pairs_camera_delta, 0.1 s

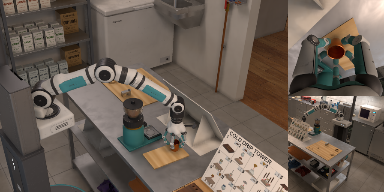R 169 256 2032, -1 84 54, -84 29 -46, 55, tips 0 -35 147, 34 -11 147, 21 29 147, -21 29 147, -34 -11 147. Base. Camera 2146, 1 -84 -54

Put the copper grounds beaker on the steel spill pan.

position x=+0 y=+0 z=+0 grip=-7 thumb thumb_x=+0 thumb_y=+4 thumb_z=-2 index index_x=-6 index_y=+1 index_z=-2 middle middle_x=-4 middle_y=-5 middle_z=-2 ring ring_x=+4 ring_y=-5 ring_z=-2 little little_x=+6 little_y=+1 little_z=-2 | base forward=+0 left=+0 turn_left=+0.0
